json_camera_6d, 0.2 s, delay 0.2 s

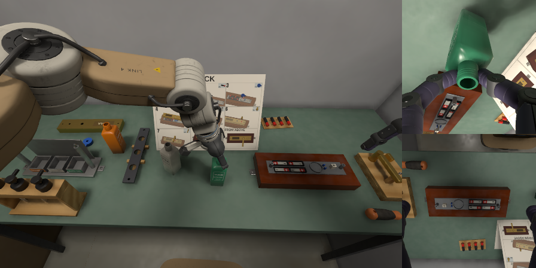R 370 20 323, 0 66 75, -100 -4 3, 126, tips 0 -74 146, 0 74 147. L 58 77 576, 27 54 80, -40 -69 60, 16, tips 0 15 145, 0 -17 146. Base. Head 3 49. Camera 632, 0 -66 -75
{"right": {"position": [0.370, 0.020, 0.323], "rotation": [-0.052, 0.753, -0.657, -0.999, -0.039, 0.034], "gripper": 0.126, "thumb": [0.000, -0.074, 0.146], "index": [0.000, 0.074, 0.147]}, "left": {"position": [0.058, 0.077, 0.576], "rotation": [-0.876, 0.482, -0.024, -0.398, -0.692, 0.603], "gripper": 0.016, "thumb": [0.000, 0.015, 0.145], "index": [0.000, -0.017, 0.146]}, "base": [0.000, 0.000, 0.000], "head": [0.050, 0.852]}

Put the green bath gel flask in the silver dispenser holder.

{"right": {"position": [0.370, 0.021, 0.323], "rotation": [-0.052, 0.752, -0.657, -0.999, -0.038, 0.035], "gripper": 0.126, "thumb": [0.000, -0.074, 0.146], "index": [0.000, 0.074, 0.147]}, "left": {"position": [0.056, 0.046, 0.539], "rotation": [-0.876, 0.482, -0.024, -0.398, -0.692, 0.603], "gripper": 0.001, "thumb": [0.000, -0.003, 0.136], "index": [0.000, 0.012, 0.131]}, "base": [0.000, 0.000, 0.000], "head": [0.050, 0.852]}
